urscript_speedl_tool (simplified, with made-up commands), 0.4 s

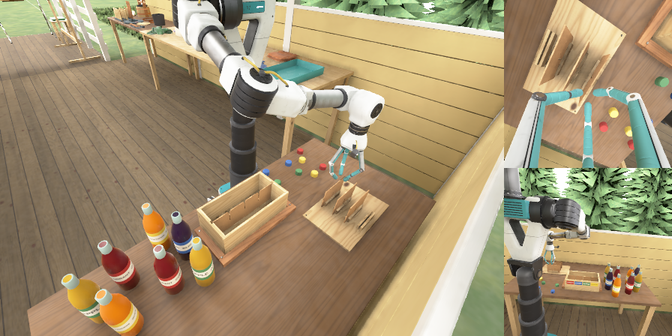R 351 606 657, 0 100 0, -67 0 74, 24, tips 0 -19 199, 16 9 199, -16 9 199. Base. Camera 721, 1 66 76, 100 -2 0

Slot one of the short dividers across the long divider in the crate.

speedl(in_tool([0.001, -0.001, 0.026, 0.00, 0.00, 0.00]), a=5)
rq_move(220)
set_thumb([0.000, 0.000, 0.000])
set_index([0.000, 0.000, 0.000])
set_middle([0.000, 0.000, 0.000])
set_base([0.000, 0.000, 0.000])
